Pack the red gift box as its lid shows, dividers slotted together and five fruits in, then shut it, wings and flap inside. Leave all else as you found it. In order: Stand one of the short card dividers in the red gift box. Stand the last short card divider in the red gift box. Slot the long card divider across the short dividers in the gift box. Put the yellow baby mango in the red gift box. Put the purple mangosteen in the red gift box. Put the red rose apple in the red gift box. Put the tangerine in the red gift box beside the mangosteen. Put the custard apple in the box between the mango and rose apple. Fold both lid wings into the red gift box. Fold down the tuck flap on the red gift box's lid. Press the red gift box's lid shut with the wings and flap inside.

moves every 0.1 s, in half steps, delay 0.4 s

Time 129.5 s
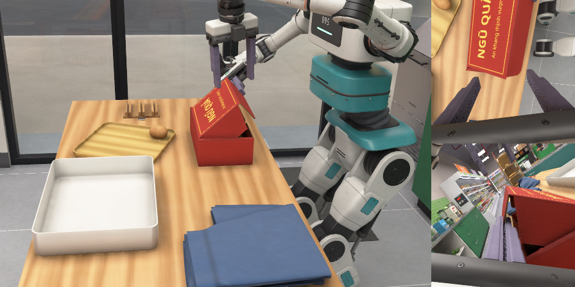C524 R524639647513500401427567490002e552638779 L516616603511599511592485536088e580557572

L485534568498512496500
L493522544500506500500
L496508514500502500503
hold
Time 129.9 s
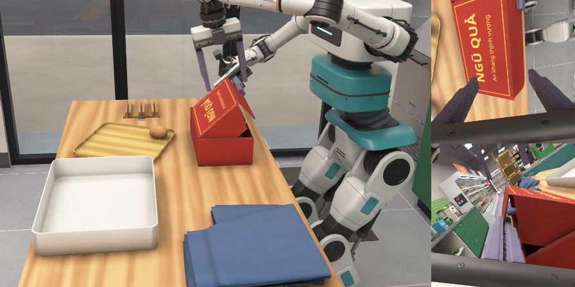C524 R524639647513500401427567490002e552638779 L512622614523597505596477516094e569560584

hold
hold
hold
hold
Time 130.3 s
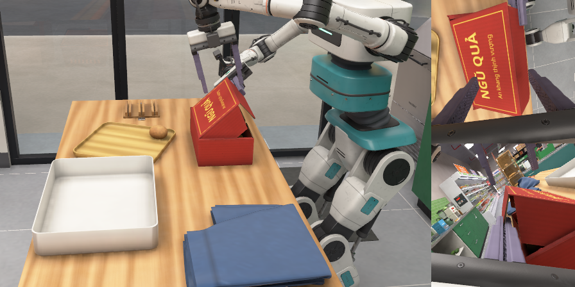C524 R524639647513500401427567490002e552638779 L511626622524597503596475512094e564563591

L506524502
L512548502
L514554502e506514480
L514548504e504510486
L510538502
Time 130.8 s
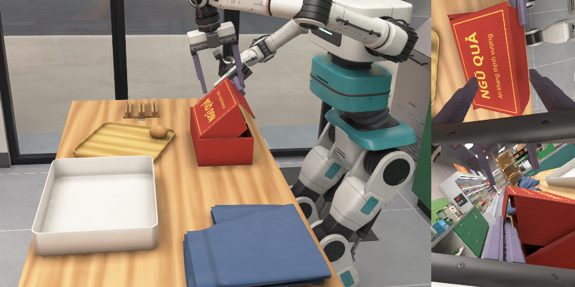C524 R524639647513500401427567490002e552638779 L511626622524597503596476512097e564563591

R500500500500500502516 L508530500
L504516502
hold
hold
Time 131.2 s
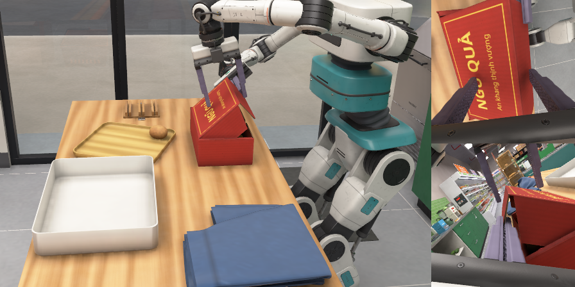C524 R524639647513500401427567490002e552638779 L514637622524597503596475512097e564566587

R498500504 L500506500500500498497
R498500520
R496498538500500500505 L500506500500500498493
R497494548
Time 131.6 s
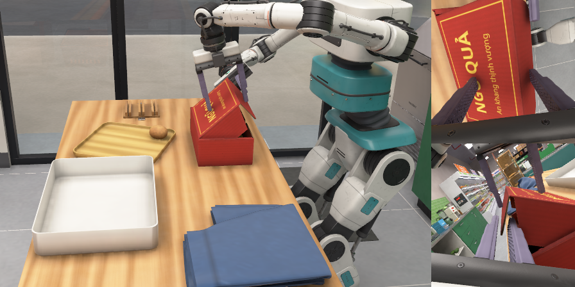C524 R524639647513500401426567490018e552638779 L514640622524597503596476513098e565567586

R495490556500500498519 L500506500500500500488
R495480568 L502510500500500504500
R489472582500502500519 L502514498498500508493
R495464584 L500514498498500512500
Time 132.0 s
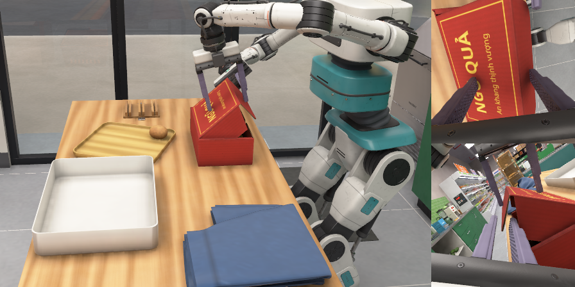C524 R524638653513500401426567490023e554637782 L514640622523597503596476513094e565567586

R495466578 L502514498498500512494
R497480546 L498514498498500510500
R498494514 L500514498498502510500
R498500500 L496516498498502512500
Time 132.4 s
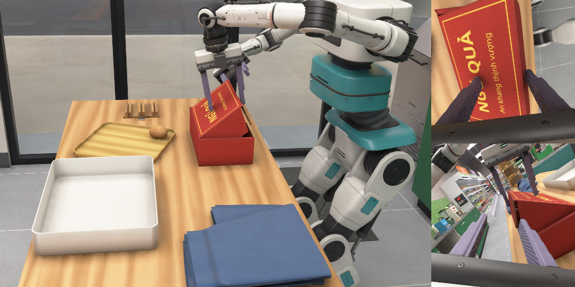C524 R523633668513500401426567491060e560630793 L514641623518598503597482513083e566567584

L496514498498500512500
L496510498
hold
hold
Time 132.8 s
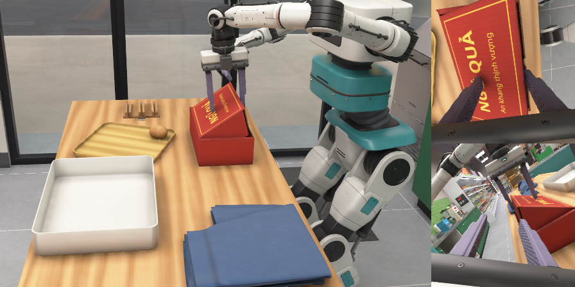C524 R522630677513500401426567491060e564624799 L514643623508600501599492513078e569566580

hold
hold
R498502500
hold
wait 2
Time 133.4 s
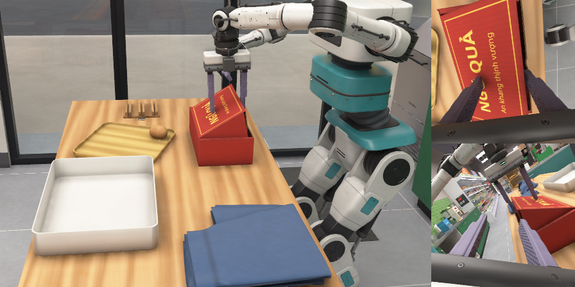C524 R522630677513500401426567490060e564624799 L514644623505600501599495513078e571565578

L496510500498500506500e506494496
L496514500498498512500e512490490
L498516500498498514500e514494486
L500516500498498514505e514494486
L500516500498500514500
L502514500498500512517
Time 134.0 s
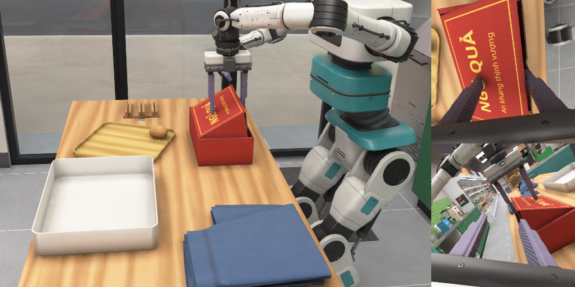C524 R522630677513500401426567490060e564624799 L514645623500600500599500514078e572564577

L504512502498500510500
L506512502500500506528
L510510502500500500500
L514508502500500494529
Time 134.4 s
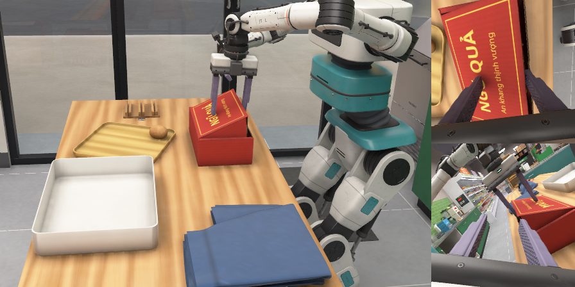C524 R522630677513500401426567490060e564624799 L515647623491600499599509514078e574563575

L518508502502500490500
L512504502502500490500
L512508502
L512514502
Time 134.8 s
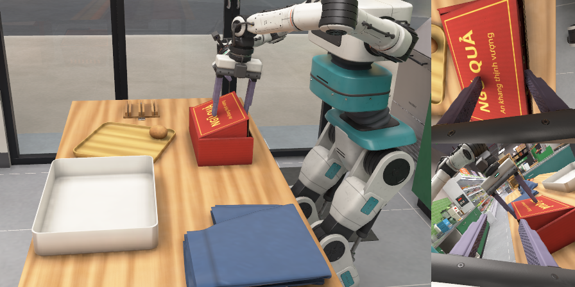C524 R522630677513500401426567490060e564624799 L516649623487599498598513514091e576562573

L512518502
L510520502
L508520500
L508520500
